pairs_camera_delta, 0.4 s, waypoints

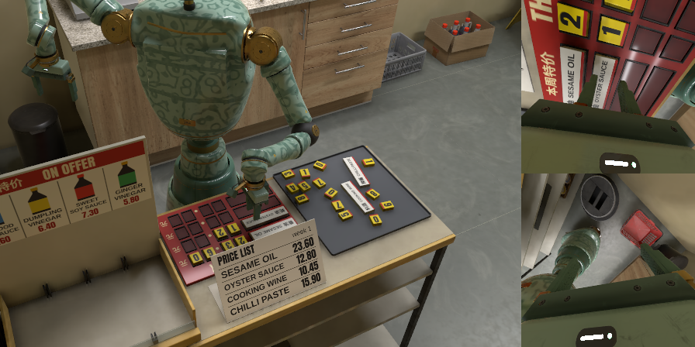R -654 -256 1780, -2 73 68, -97 -17 15, 110. L -23 120 1758, -3 74 68, -45 -61 65, 38. Base. Camera 2140, 3 -73 -68

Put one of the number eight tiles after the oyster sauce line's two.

R: position x=+0 y=+0 z=+0 rotation rx=+0.0 ry=+0.0 rz=+0.1 | L: position x=+143 y=-56 z=+67 rotation rx=+0.2 ry=-0.1 rz=-0.6 | base forward=+0 left=+0 turn_left=+0.0
